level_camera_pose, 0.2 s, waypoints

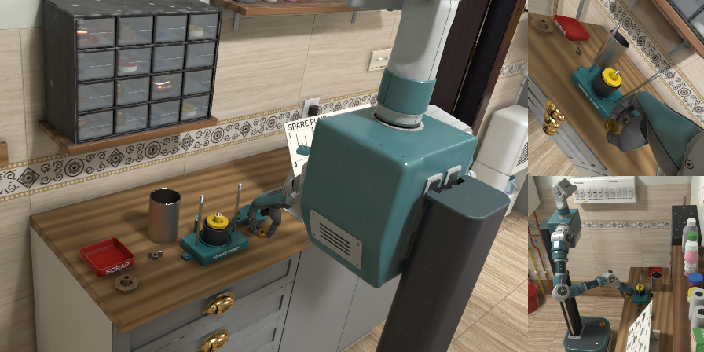R 118 796 1193, 0 100 2, -87 -1 49, 18, tips 15 29 124, 24 62 126, 6 61 125, -10 43 56, -22 42 51. Base. Camera 1721, 7 47 88, 99 -15 0
R529699548500600502413499549018t500500500i500500500m500500500r500500500l500500500 B500500500

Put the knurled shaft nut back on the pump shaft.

R528693545500600502406500533003t502515495i499491497m500495498
